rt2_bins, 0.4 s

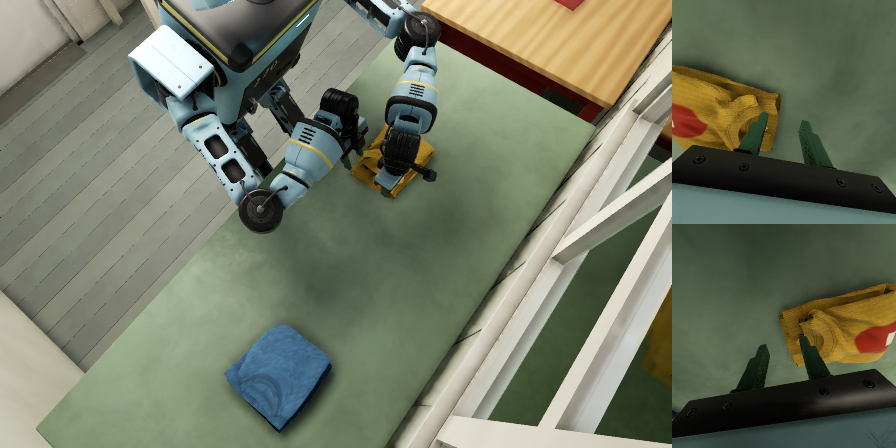R 387 -44 100, 20 1 -98, 1 100 1, 43. L 516 -51 99, -5 0 -100, -1 -100 0, 44. Base. Camera 750 -549 1180, -24 28 -93, 80 61 -3

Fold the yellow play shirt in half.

0 128 135 136 128 128 128 149 128 136 137 128 128 128 153 128 128 128
